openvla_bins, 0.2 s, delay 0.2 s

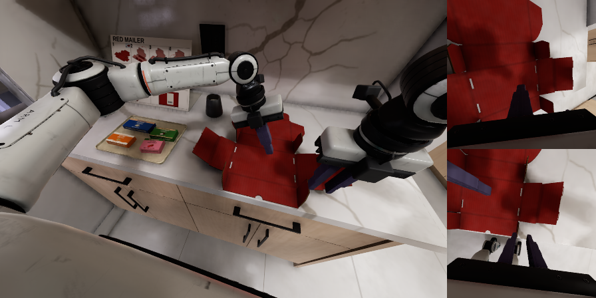R 233 87 356, 3 58 81, 97 19 -18, 27. L 147 1 480, 42 69 59, 87 -12 -48, 0. Base. Head 16 48. Camera 1346, 0 -67 -74

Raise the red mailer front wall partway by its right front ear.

127 138 142 130 128 127 54 128 135 136 128 128 128 1 128 128 128 128 128
